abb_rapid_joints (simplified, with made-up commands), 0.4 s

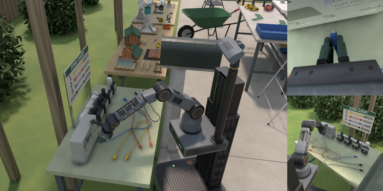R joints -8 46 74 -23 39 47, 695 43 893, 43 -18 -89, -40 -92 0, 13. Torso joints 439. Base. Camera 755 1289 2061, -22 -80 -56, -97 25 2
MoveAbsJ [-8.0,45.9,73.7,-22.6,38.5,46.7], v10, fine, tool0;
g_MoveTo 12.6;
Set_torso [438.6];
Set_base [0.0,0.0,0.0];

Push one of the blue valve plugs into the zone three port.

MoveAbsJ [-6.8,49.0,68.1,-21.0,40.4,43.8], v60, fine, tool0;
g_MoveTo 0.0;
Set_base [0.1,0.0,0.0];
